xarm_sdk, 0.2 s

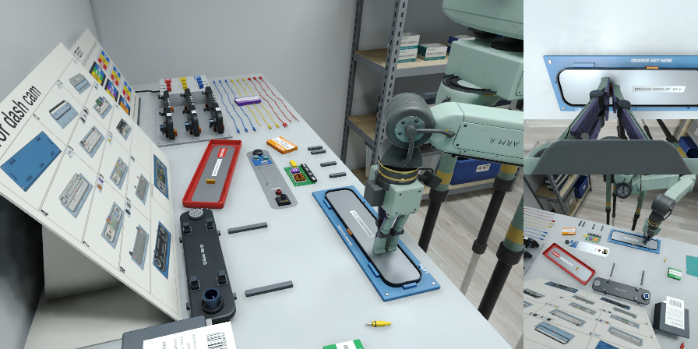R 542 216 32, 0 0 -100, -1 -100 0, 3. Base. Camera 887 676 507, -21 -83 -52, -97 25 -2
arm.set_servo_cartesian([542.0, 215.7, 32.2, 179.9, 0.0, -0.4])
arm.set_gripper_position(23)
base.move(0.0, 0.0, 0.0)

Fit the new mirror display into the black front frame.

arm.set_servo_cartesian([542.0, 215.7, 31.2, 179.9, 0.0, -0.4])
arm.set_gripper_position(114)
base.move(0.0, 0.1, 0.0)
